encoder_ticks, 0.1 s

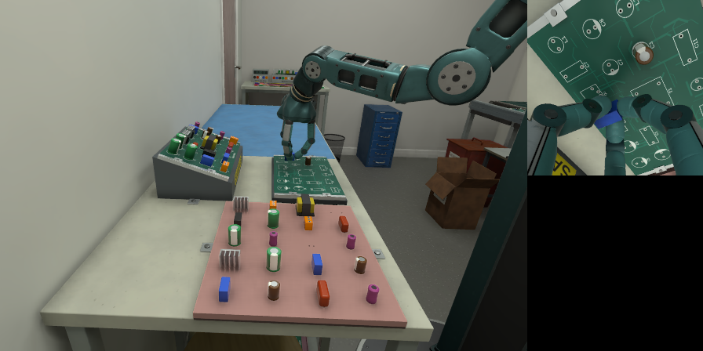R joints 59 20 79 -18 -63 -150, 308 -425 837, 3 0 -100, -8 100 -1, 9, tips 0 -13 153, 10 6 152, -12 7 153. Torso joints 735. Base. Camera 696 234 1100, -38 -83 -40, -91 41 3
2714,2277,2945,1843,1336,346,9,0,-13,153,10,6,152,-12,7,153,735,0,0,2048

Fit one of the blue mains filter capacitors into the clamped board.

2743,2332,2846,1854,1400,334,0,0,-3,148,2,1,147,0,-2,146,735,0,0,2048
